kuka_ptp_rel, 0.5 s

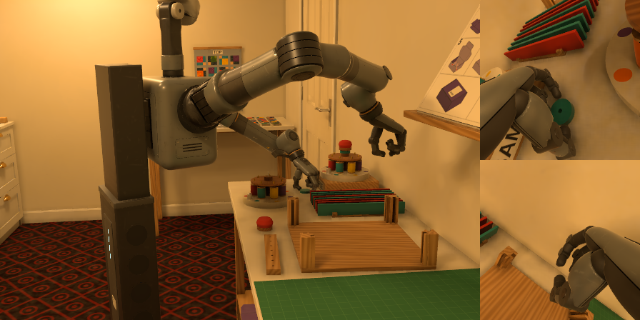R joints 116 94 -120 105 -102 53 -121, 569 -332 245, 0 0 -100, 94 -35 0, 5, tips 17 31 108, 25 61 109, 6 44 75, -13 41 66. L joints 63 50 -93 54 -34 44 94, 636 182 0, -1 0 -100, -34 94 0, 29, tips 18 -15 108, 27 -77 109, 6 -44 75, -13 -40 67. Torso joints 660. Base. Camera -430 -1401 560, 43 88 -22, 89 -45 -2

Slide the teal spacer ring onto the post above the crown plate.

R: PTP_REL {A1 -0.03, A2 -0.10, A3 0.01, A4 -0.10, A5 0.05, A6 -0.01, A7 -0.02}
R: GRIP(5.0)
L: PTP_REL {A1 -0.06, A2 -0.04, A3 -0.02, A4 0.03, A5 0.01, A6 -0.08, A7 -0.01}
L: GRIP(22.7)
L: SET_thumb({thumb_x -0.1, thumb_y -5.1, thumb_z -0.4})
L: SET_index({index_x 0.1, index_y 5.4, index_z 0.7})
